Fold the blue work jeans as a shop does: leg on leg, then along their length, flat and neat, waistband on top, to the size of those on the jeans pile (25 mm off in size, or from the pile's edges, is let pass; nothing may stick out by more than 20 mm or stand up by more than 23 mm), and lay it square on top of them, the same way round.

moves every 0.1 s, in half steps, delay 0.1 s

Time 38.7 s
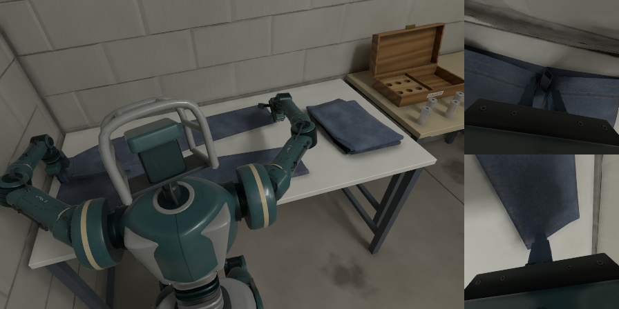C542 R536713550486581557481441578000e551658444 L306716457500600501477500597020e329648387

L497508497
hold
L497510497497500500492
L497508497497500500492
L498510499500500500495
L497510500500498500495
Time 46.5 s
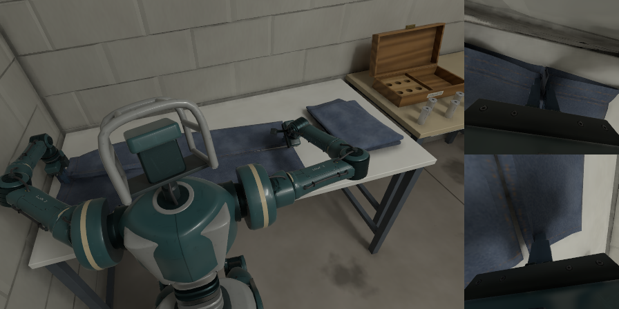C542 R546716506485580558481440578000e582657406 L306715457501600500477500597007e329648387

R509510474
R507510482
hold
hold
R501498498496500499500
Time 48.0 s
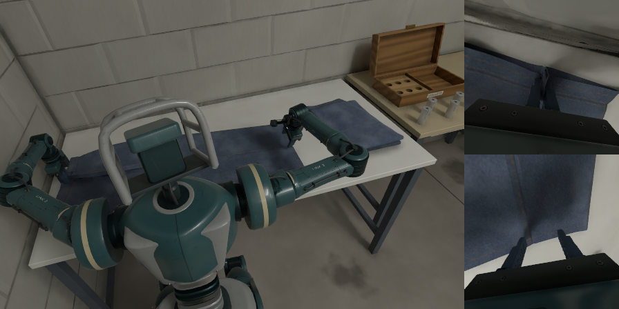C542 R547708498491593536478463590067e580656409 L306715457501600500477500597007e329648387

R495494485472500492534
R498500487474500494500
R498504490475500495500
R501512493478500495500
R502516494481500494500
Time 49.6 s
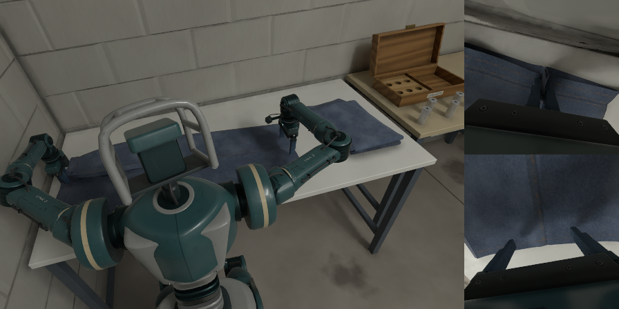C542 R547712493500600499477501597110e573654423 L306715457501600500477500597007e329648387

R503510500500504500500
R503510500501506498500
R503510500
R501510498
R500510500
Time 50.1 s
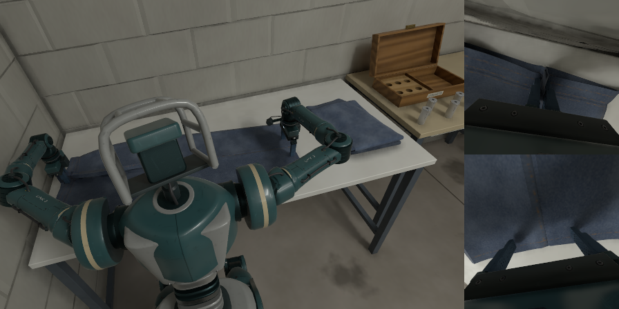C542 R548715493500600500481500598110e573655422 L306715457501600500477500597007e329648387

R500510500
R499510502
R499508502
R499508502
R500500500 L500500500500500500500
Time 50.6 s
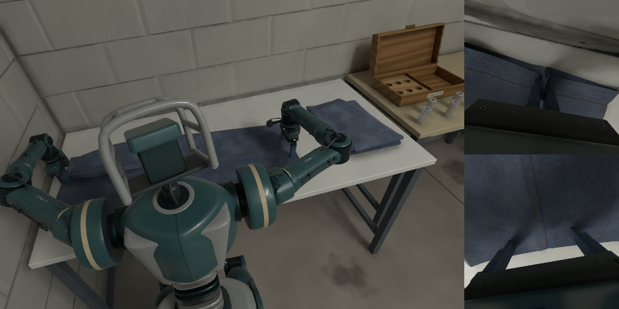C542 R548717493501600500481500598110e573655423 L306715457501600500477500597007e329648387

hold
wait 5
R499504502
R499506502
R500508500
R500508500502500501492
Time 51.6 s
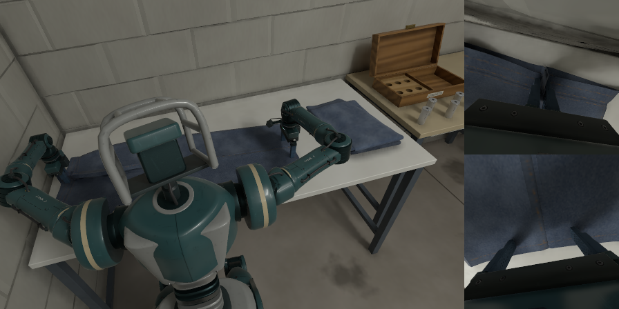C542 R548717493501600500481500598110e573656423 L306715457501600500477500597007e329648387

hold
hold
R500508500500500500497
hold
L499502502
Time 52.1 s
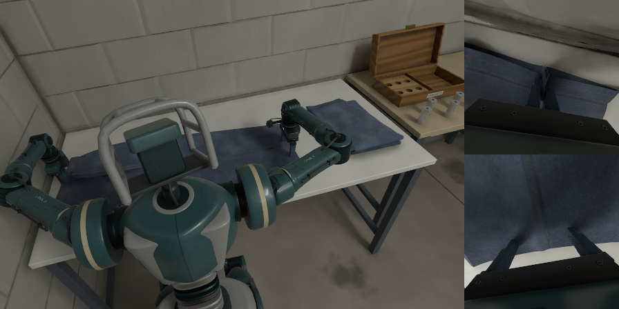C542 R548717493500600500481501598100e573656423 L306715457501600500477500597007e329648387

R500508500502500501493
hold
R502510501
hold
R502508501501502498490
hold
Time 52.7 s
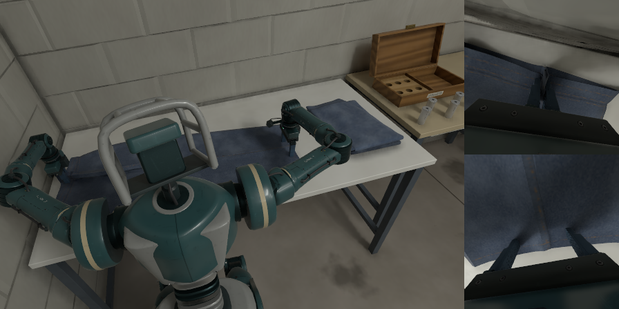C542 R548717493500600500481500598093e573656423 L306715457501600500477500597007e329648387

R502510501
hold
R502508501500500500492
hold
R502510501
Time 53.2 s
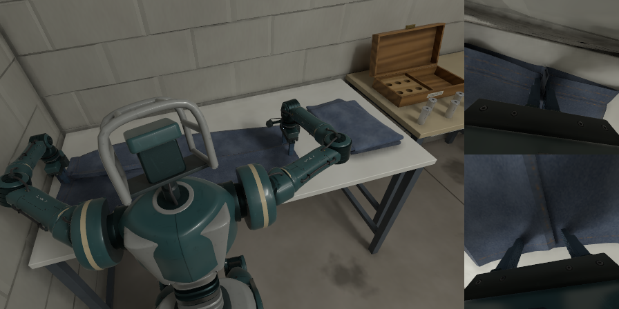C542 R548717493500600499482501598076e573656423 L306715457501600500477500597007e329648387

hold
R502510501500500500490
hold
R503508500
hold
R503510500500500500492
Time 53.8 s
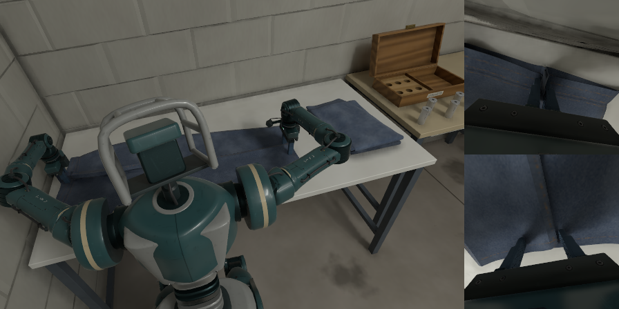C542 R548717493500600500482500598067e573656423 L306715457501600500477500597007e329648387

hold
R503510500501500498497
hold
R503510500500500500493
hold
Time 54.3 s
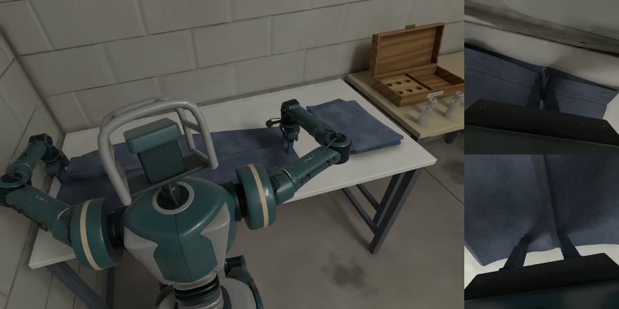C542 R548717493500600500481500598057e573656423 L306715457501600500477500597007e329648387

hold
hold
R503510500500500500490
hold
hold
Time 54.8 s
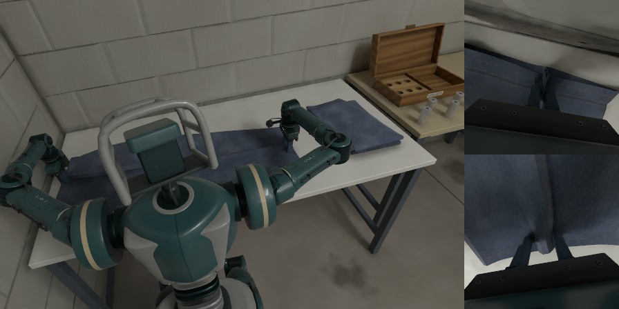C542 R548717493500600500481500598041e573656423 L306715457501600500477500597007e329648387

hold
R503510500501502498491
hold
R503510500500500500500
hold
R504508501498500499490
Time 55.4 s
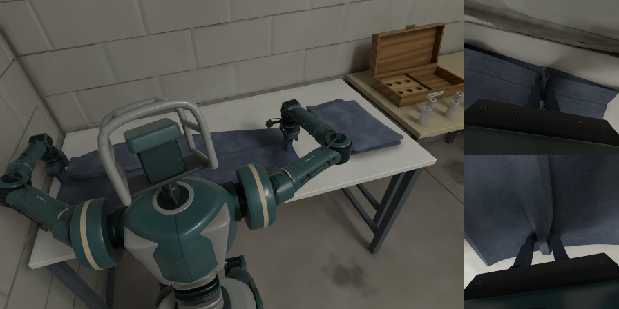C542 R548717493500600500482500598033e573656422 L306715457501600500477500597007e329648387

hold
R503510500
hold
R503510500500500500492
hold
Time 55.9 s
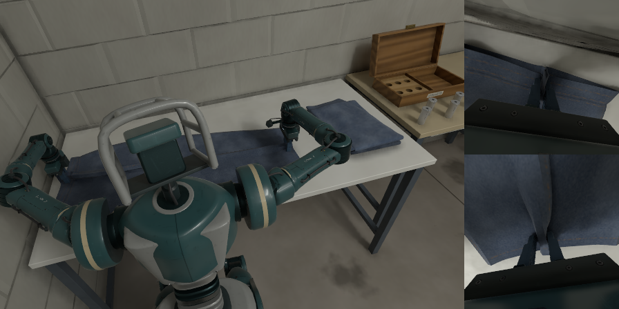C542 R548717493500600500481500598023e573656423 L306715457501600500477500597007e329648387

hold
hold
R504510498498500499492
R504510498498500499492
R503510500500502500494
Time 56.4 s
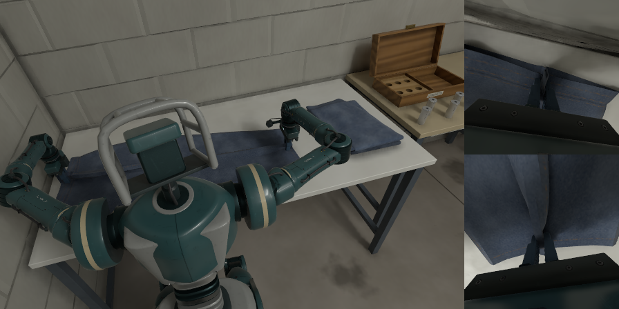C542 R548717493500600500481500598011e573656423 L306715457501600500477500597007e329648387

R503510500500502500495
hold
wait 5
R504502501 L500494500
R504494501 L500486500
R503484503 L500478500
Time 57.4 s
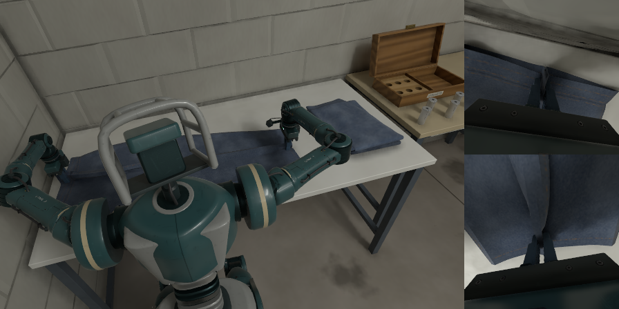C542 R548716493499600500482500598009e573656422 L306714457501600500477500597007e329647387

R502476504 L500474500
R500472506 L499470502
R500470506 L499468502
R500468506 L500468500
R500466506 L500468500
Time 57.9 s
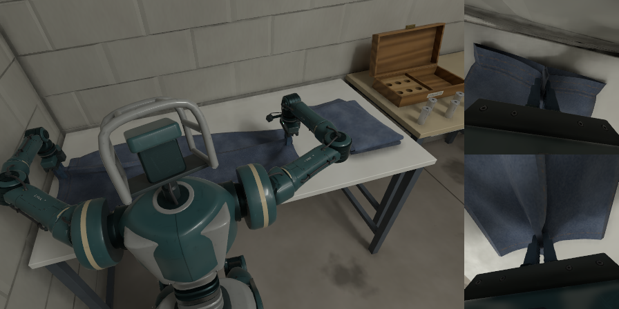C542 R548710494500600500482500598009e573654423 L306707457501600500477500597007e329645386

R500466503 L498466499
R500468503 L497468500
R499470504 L498470499
R499474504 L500472500
R500476503 L500476500
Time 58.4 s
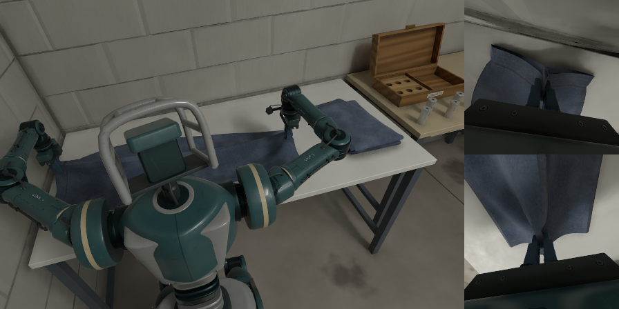C542 R547701495500600500482500598009e572653424 L306698457501600500477500597007e329642386

R503480503 L499480502
R503488503 L498488499
R502496501 L498494499
hold
hold
hold
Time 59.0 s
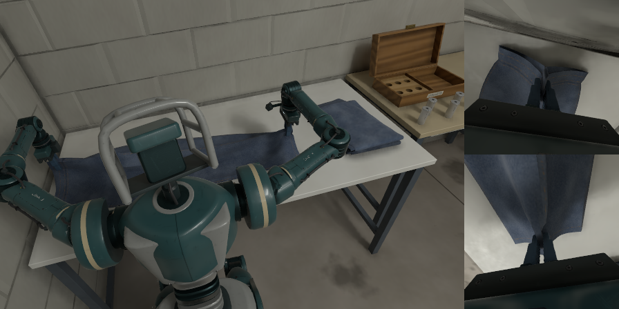C542 R547698496500600500482500598009e571652425 L306695457501600500477500597007e330641386

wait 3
R504490501501500498500 L498490499502500501500
R503480503504498498500 L498480499503500503500e499486492
R505472504506498500500 L501472498504500501500e499484489
R505470504506500502500 L501470498504500501500e499486489
R505468507506500502500 L501468498506498502500
R505466510507500501500 L501466498506498502500
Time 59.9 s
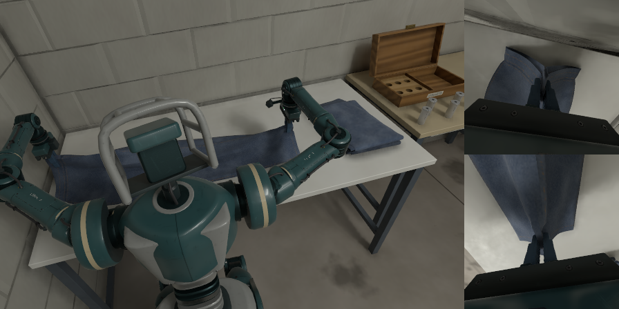C542 R547693497499600503481497598009e571651425 L306690457500600503477497597007e329638385

R504462511507498501500 L501464498506500502500
R504462511507498501500 L500462500509500502500
R505460512507500501500 L501462498509500502500
R504460514508500499500 L501460498507500504500
R504460517508498499500 L500460500507500504500
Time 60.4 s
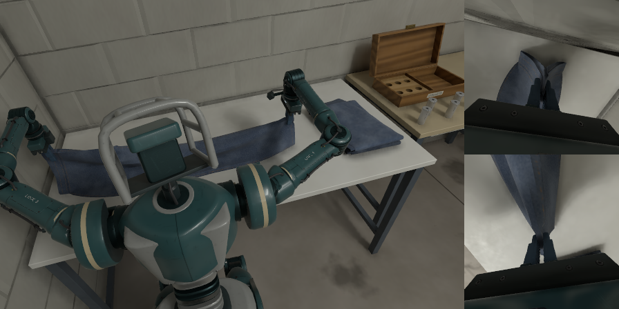C542 R548684499498600509480491598009e571649425 L307681457499600509477491597007e328635381

R503460518510498501500 L502460501509500502500
R504460520510500501500 L503462500509498502500
R503462521509500502500 L501460498510498503500
R502464523509498502500 L500462500509500505500e500484484
R502464523511498502500 L500464500509500505500
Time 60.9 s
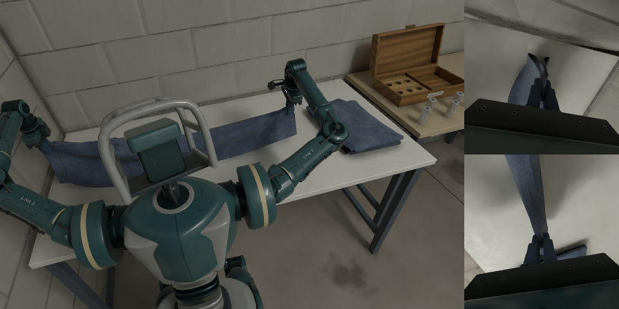C542 R548674504497599516479483596008e569646427 L308671457496599517476483596007e328633377

R503466524513498500500 L502466501510498503500
R502468525513498503500 L502466501511498502500
R499468528513498503500 L502466504513498503500
R500468531514498502500 L500468506512496505500
R500470534514498502500e489484507 L499470507512496505500
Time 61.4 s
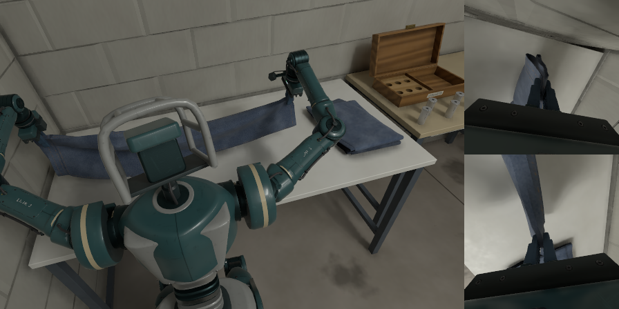C542 R548666511494596526477474594008e566643430 L309663458494596526476474594007e328630374

R499470536515498505500 L499470510512498505500
R499472536515498505500 L499470510512498505500
R497474537513498503500 L501470511513498503500
R499474538514498502500 L500472513513498503500
R497474540514498502500 L497474513512498505500
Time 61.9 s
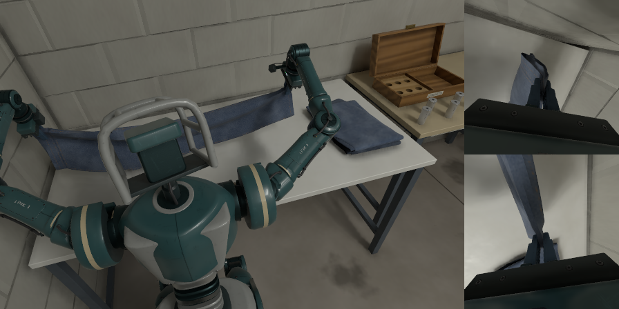C542 R547659520490593536476462589008e562640433 L310656461490593535475464590007e328629372

R497478540513498503500 L497476513512498505500
R497480540513498503500 L498476514512498505500
R497482540511498502500 L498480514510496503500
R496482539511500502500 L498480514510496503500
R496486539511500502500 L497482513510498503500
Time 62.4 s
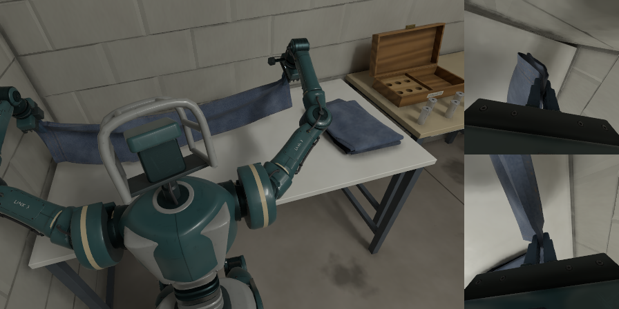C542 R545653530486588545475453584008e556637438 L310650464487589543475455586007e328629372

R499486536511498502500 L498484511510498503500
R498488533511498502500 L498486511510498503500e501492498
R497488531509500502500 L498486511509498502500
R498490530509500502500 L497488510507498504500
R498490527 L497490510506498502500
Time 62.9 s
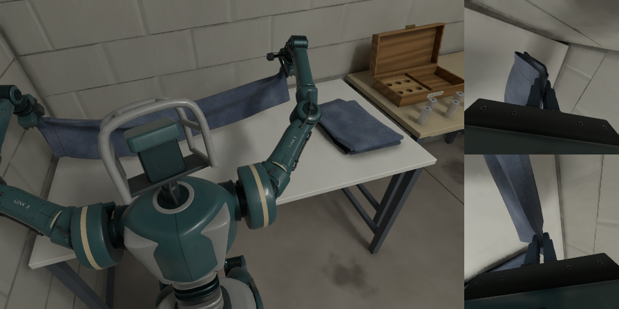C542 R543651539484584552475446580008e549635442 L310647468485586549474448582007e328627372

R503494515506500500500
hold
hold
hold
R504498501
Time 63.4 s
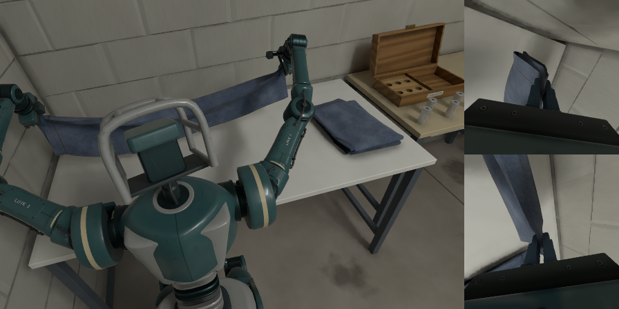C542 R543650543483582554474443578008e545634444 L310646469484585551474447580007e329627373

hold
hold
hold
hold
B500495500
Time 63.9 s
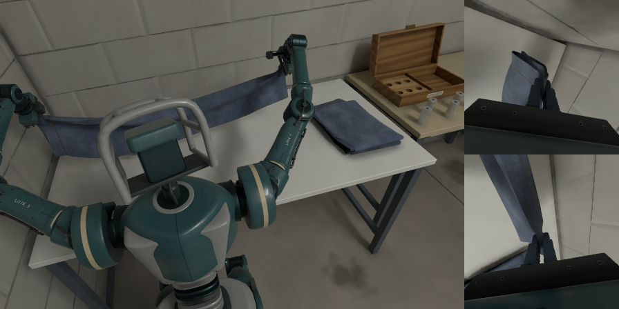C542 R543650543483582554474443578008e545634444 L310646469484585551474447580007e329627373

B500487500
B500479500
B500473500
B500471500
B500473500
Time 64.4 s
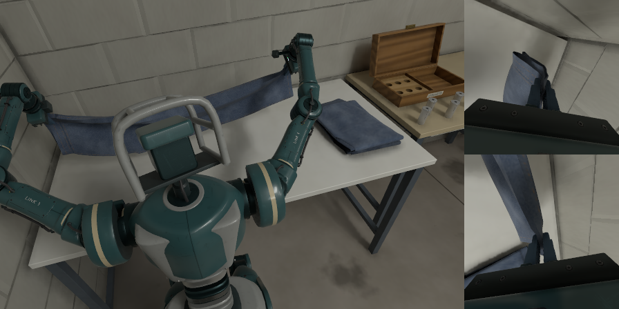C542 R550650545483582554474443578008e552634446 L317646471484585551474447580007e336627374

B500479500
B500487500
hold
hold
R498498499500500500500 L498500499500500500500 B500500500
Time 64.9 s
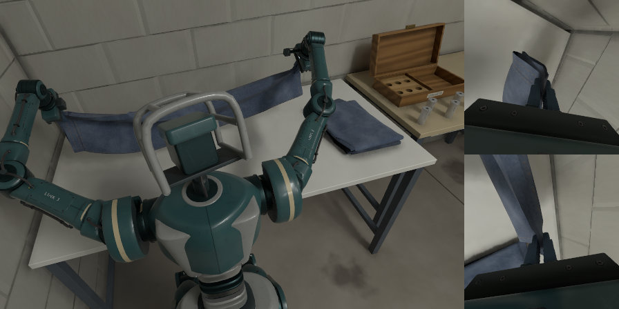C542 R560650547483582554474443578008e562634449 L327646474484585551474447580007e346627377

hold
R506502500 L501498498
R507508495 L500504494
R505514491 L498512490
R506522490 L501518490
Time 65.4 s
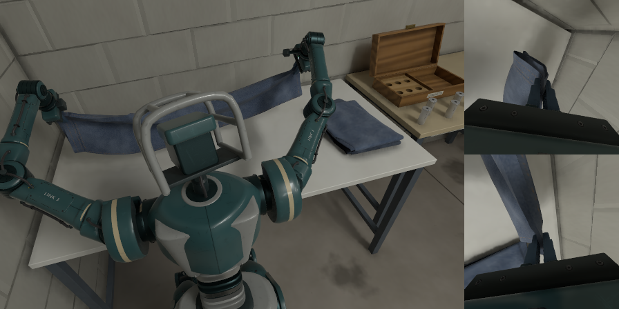C542 R559651547482583554474444578008e563635448 L327647473484585550474447581007e345628376

R509526489 L500520487
R509526487502502501500 L500520484503500500500
R509526484 L500520482
R507528482 L501522480
R508528481 L503522479502500501500
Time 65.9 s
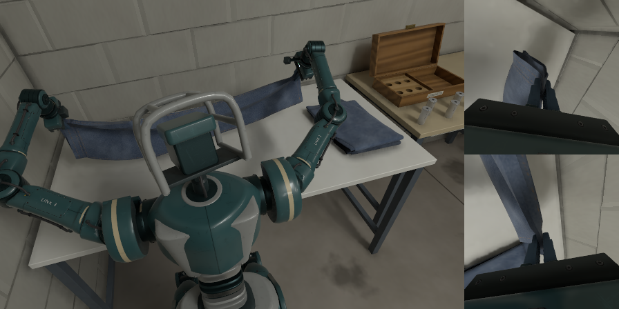C542 R560658543482582554475443578008e572641444 L328653470484584551474446580007e343631372

R511528478 L504522474
R511528475 L505522473503500503500
R511530472 L506522468
R510530469 L507522464
R513528466 L508520460
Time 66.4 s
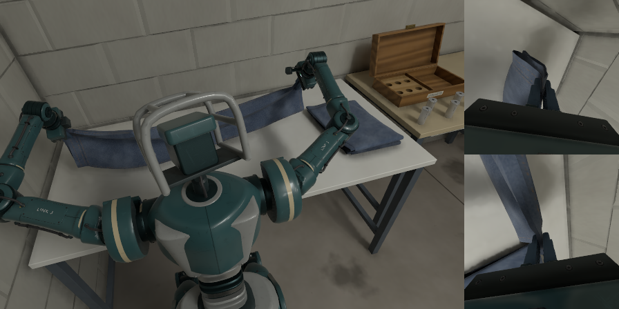C542 R562666537482582554475443578008e581646437 L330660464484584552475445580007e340637364

R514528462 L508518457
R514528462 L508520454503498500500
R513528461 L508522454
R513528461 L509522455502500501500
R514530462 L509524455502500501500
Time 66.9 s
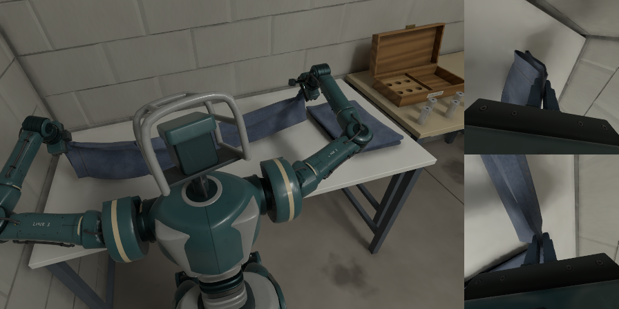C542 R564674528482582554475443578008e589651428 L332666453484583553474445579007e338645353

R513530464 L509526455
R511528465503500500500 L508528457
R513530464 L508530457
R513530464 L510530458502500501500
R511528465502500501500 L508530460
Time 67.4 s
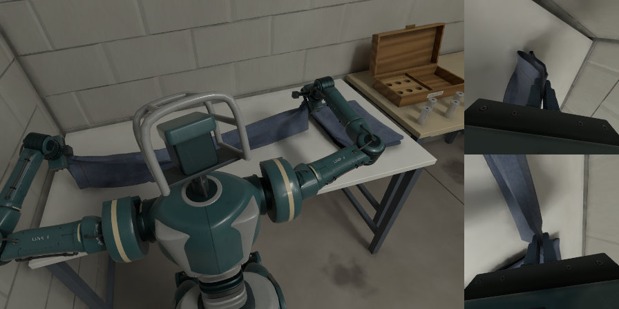C542 R566682518482582555474442578008e596654417 L335674441483583553475444579007e338654342

R510528467 L508532460
R511528465503500500500 L508532460e514546459
R511528465503500500500 L508532460
R510528467 L508534462503500500500
R509530468502500501500 L508536462
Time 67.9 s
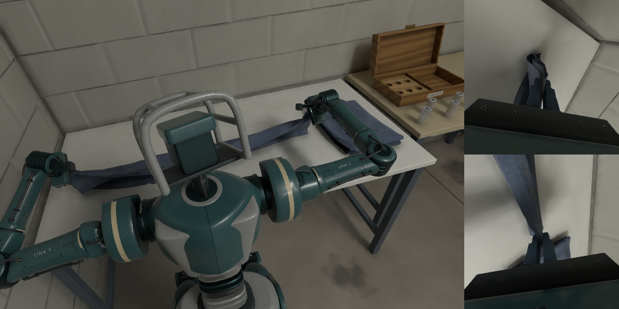C542 R569690509482581556475441577008e600655406 L338682431483582554475443579007e341665332

R510528469 L507534464
R511524472502498501500 L507530467
R507514482 L504516480
R502504494
L498500499
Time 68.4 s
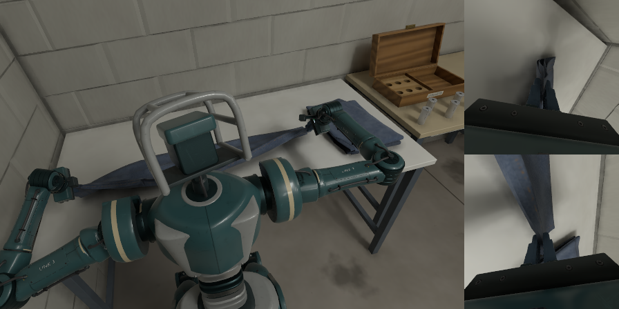C542 R571696501481580557474440576008e602655398 L340690423483582555475443578007e346673323

hold
hold
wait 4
R503498500502502501500 L498486506500500503500
R502498501500504503500 L495472515
R502498501500504506500 L494462519500502506500
